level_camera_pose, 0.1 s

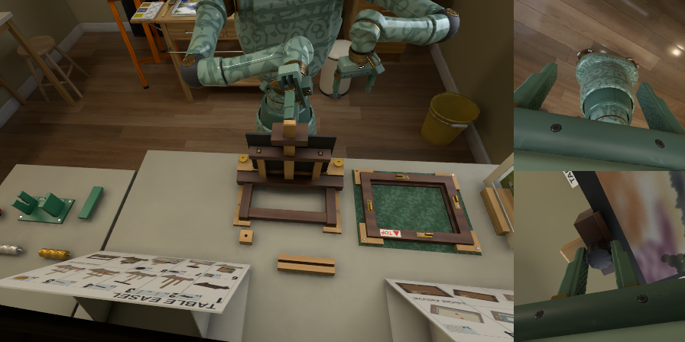R 43 463 468, -12 17 -98, 28 95 13, 28. L 262 620 745, 0 100 0, -99 0 -13, 97. Base. Camera 1584, -6 81 58, 100 8 0
R511616367488517402528595513028 L566655436500600500401500487097 B500500500

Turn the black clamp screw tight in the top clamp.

R510615367488517402571570503022
